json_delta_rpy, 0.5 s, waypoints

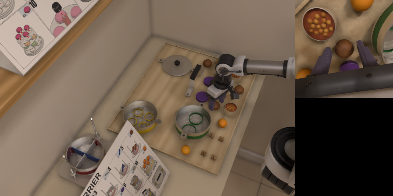R 545 -323 900, 1 5 -100, 31 95 5, 53. Base. Camera 329 495 1954, 36 -52 -78, -85 -52 -5

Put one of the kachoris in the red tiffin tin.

{"arm": {"position": {"x": -0.1, "y": -0.2, "z": -8.0}, "rotation": {"roll": -0.1, "pitch": -0.1, "yaw": 0.0}, "grip": 0.34}}
